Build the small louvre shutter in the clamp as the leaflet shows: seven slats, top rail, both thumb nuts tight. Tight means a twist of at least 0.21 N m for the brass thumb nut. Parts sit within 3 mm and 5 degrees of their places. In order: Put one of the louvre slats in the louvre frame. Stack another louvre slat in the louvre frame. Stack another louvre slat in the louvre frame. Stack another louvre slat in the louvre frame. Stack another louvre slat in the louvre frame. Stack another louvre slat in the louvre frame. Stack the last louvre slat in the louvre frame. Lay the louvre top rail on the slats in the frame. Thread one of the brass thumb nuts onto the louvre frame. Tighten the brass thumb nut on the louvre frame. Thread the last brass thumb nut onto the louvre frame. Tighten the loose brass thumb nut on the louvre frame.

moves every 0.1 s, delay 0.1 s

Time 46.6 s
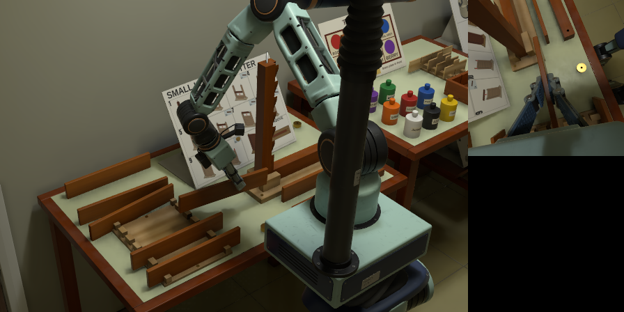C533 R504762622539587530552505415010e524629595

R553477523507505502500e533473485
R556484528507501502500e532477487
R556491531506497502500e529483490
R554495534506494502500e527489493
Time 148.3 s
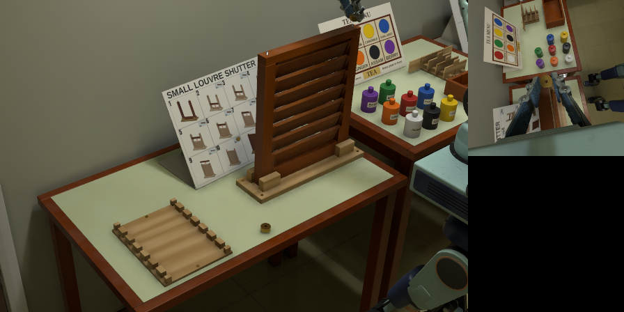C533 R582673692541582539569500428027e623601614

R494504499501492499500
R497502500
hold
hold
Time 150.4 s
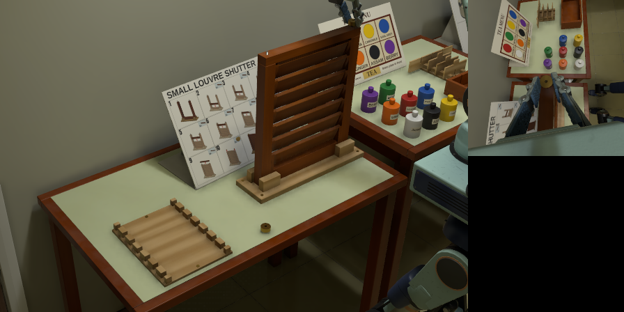C533 R583678698536581547579500438027e625600613

hold
hold
hold
R500499500499498501500
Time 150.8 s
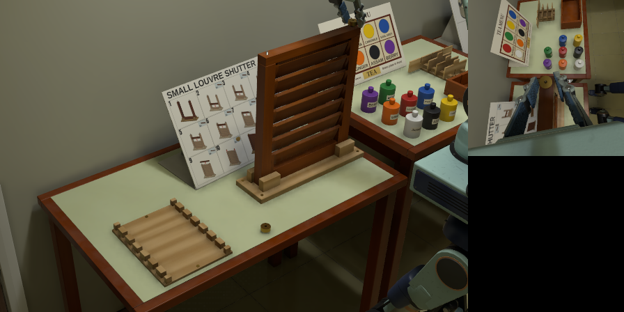C533 R583678698536581547579500438037e625600613

R500499500496493503500
R501500500491486505500
R502500501485477507500
R502500502480471508500
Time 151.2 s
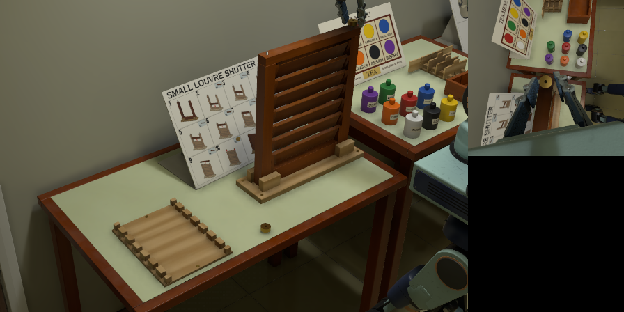C533 R583679698525587543587499451037e629599612

R502500502477469507500
R500500503476467505500
R500501503477468503500
R500501502481474501500
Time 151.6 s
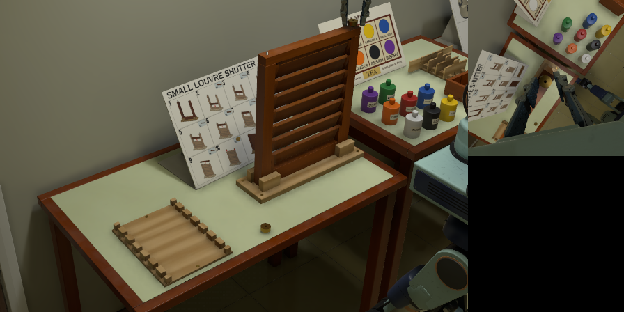C533 R584678698502598517600498496037e635599615

R500501501486482500500
R500501500492489499487
hold
R500500499
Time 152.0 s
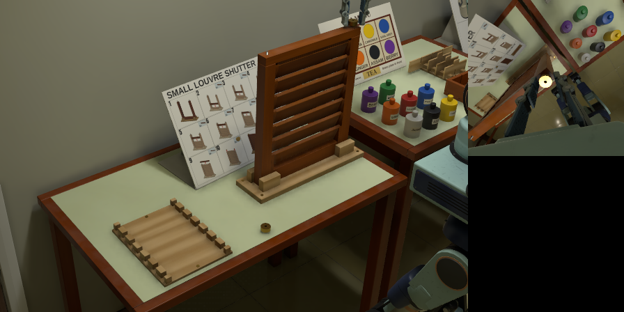C533 R584679699500600500598500521035e634604627

hold
R501500500500500500494
hold
R501500500500505500500
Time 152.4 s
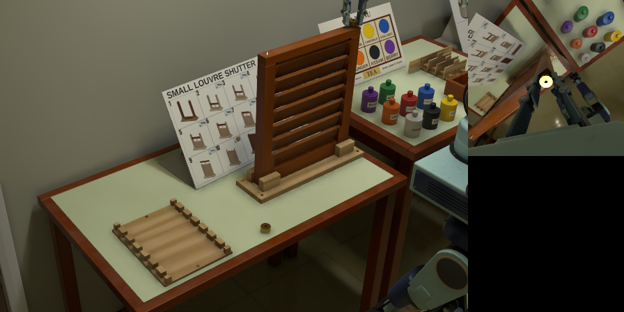C533 R584679699500600500598500521027e634604627

R501500500500512500500
R501500500500525500500
R501500500500539500500
R501500500500549500500
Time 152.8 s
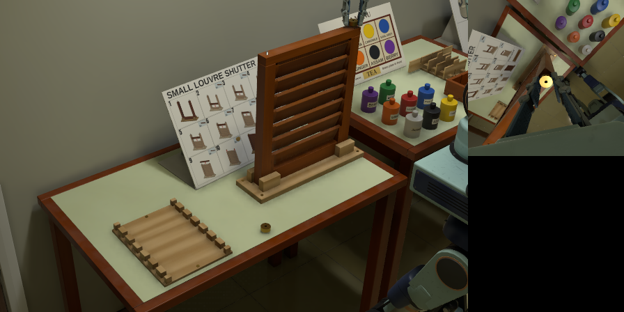C533 R584679699500600500600500494027e634604627

R501500500500554500500
R501500500500555500500
R501500500500556500500
R501500500500555500500
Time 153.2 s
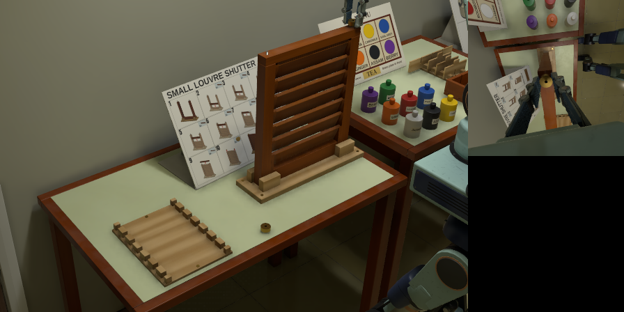C533 R584679699499600500564500423027e631603625

R501500500500555500500
R501500500500556499500
R501500500500555499500
R501500500500555500500
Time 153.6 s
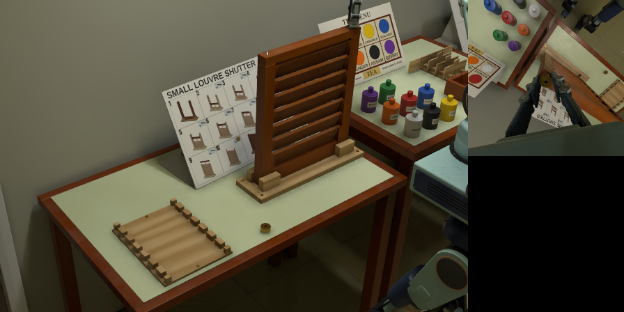C533 R584679699500600500487500401027e629603624

R501500500500556500500
R501500501500555500500
R501500501500556500500
R501500501500556500500
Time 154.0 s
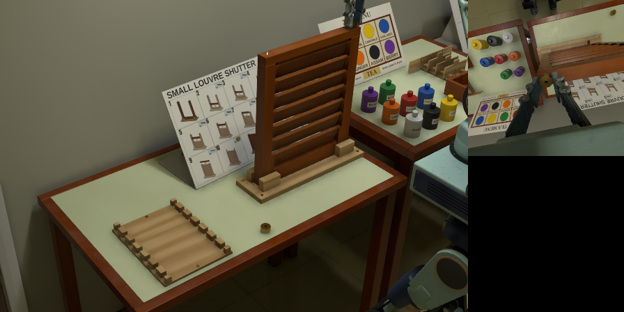C533 R584679699500600500418500443027e627603622

R501500501500556500500
R501500501500555500500
R501500501500556500500
R501500501500556500500
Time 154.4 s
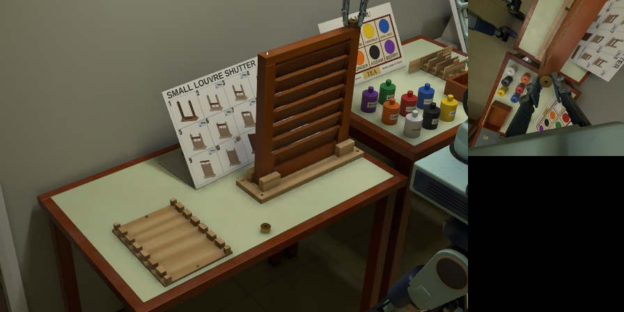C533 R584679699500600500402500522027e624604621

R501500501500557499500
R502500501500556499500
R502500501501556499500
R502500500501555499500
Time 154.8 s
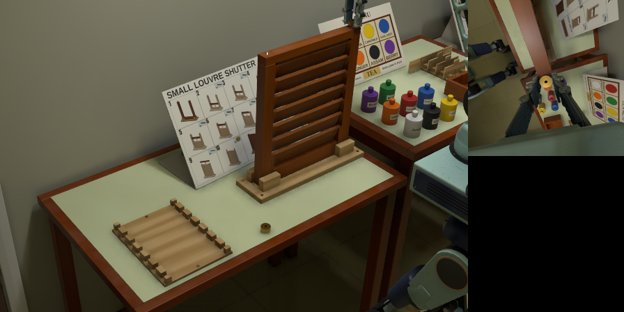C533 R584679699500600499451501587027e621604620

R502500500500557500500
R502500500500556500500
R502500500500556499500
R502500500500550499500
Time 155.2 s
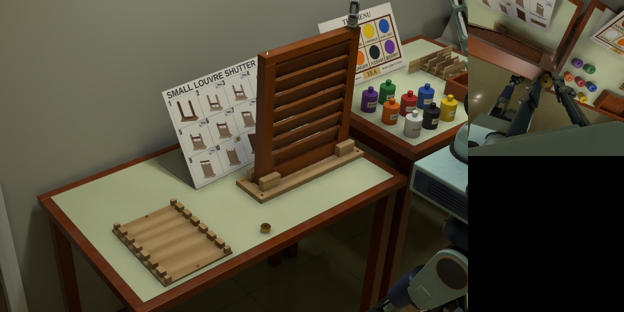C533 R584679699499600499532501595027e618604619

R502500500500540499500
R502500500500525500500
hold
R502500500500502499500
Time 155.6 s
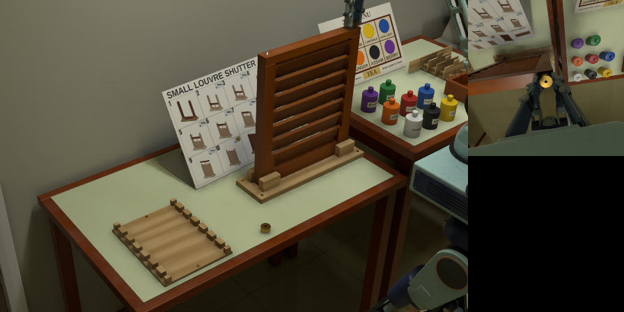C533 R584679699499600500574501567027e616605618

hold
hold
R502500500500500500510
hold
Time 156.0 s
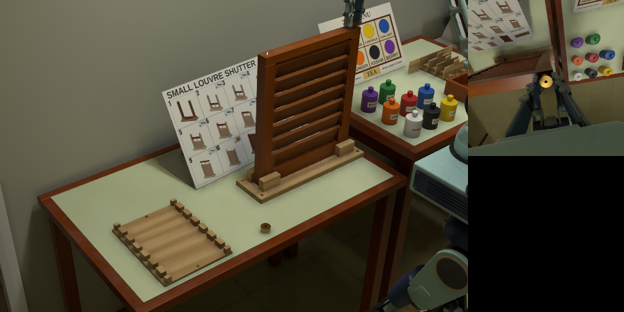C533 R584679699499600499575501567027e616605618

hold
R499500500
R499500500500495499500
R500500500500488500500
